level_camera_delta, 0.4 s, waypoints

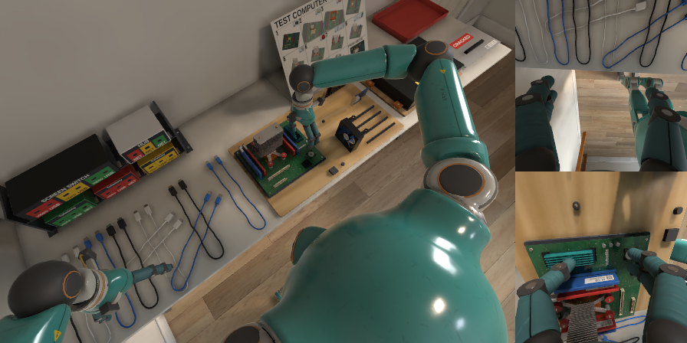R 116 735 482, 9 99 -13, 58 -16 -80, 75, tips 0 -47 145, 12 46 147, -12 45 147. L -290 578 1, 0 100 0, 81 0 58, 126, tips 0 75 145, 12 -74 147, -12 -74 147. Base. Camera 795, -5 90 43, 100 5 0

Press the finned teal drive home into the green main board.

R500516499499500500501t500499500i500500500m500500500 L500500500 B500500500
